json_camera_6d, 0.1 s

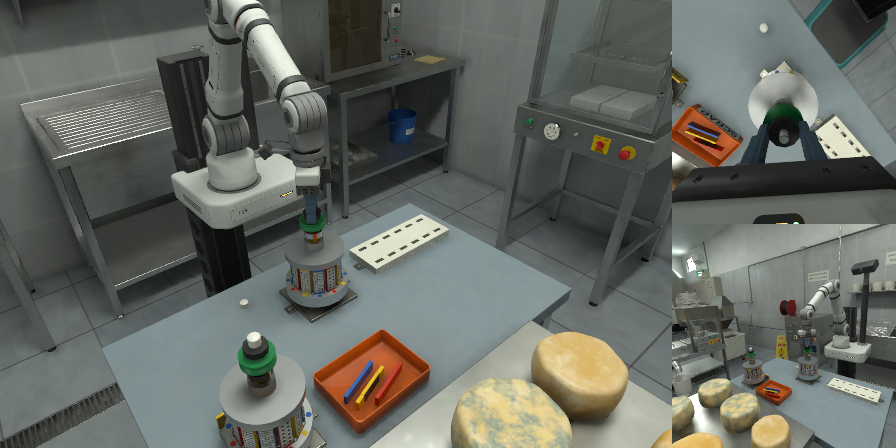R -52 -26 1035, 3 84 55, 1 -55 84, 39. Base. Camera 777, -4 -84 -54
{"arm": {"position": [-0.052, -0.026, 1.035], "rotation": [-0.999, 0.021, 0.030, 0.014, -0.547, 0.837], "gripper": 0.039}, "base": [0.000, 0.000, 0.000]}

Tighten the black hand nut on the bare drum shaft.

{"arm": {"position": [-0.052, -0.026, 1.035], "rotation": [-0.999, 0.012, 0.044, 0.030, -0.547, 0.836], "gripper": 0.052}, "base": [0.000, 0.000, 0.000]}
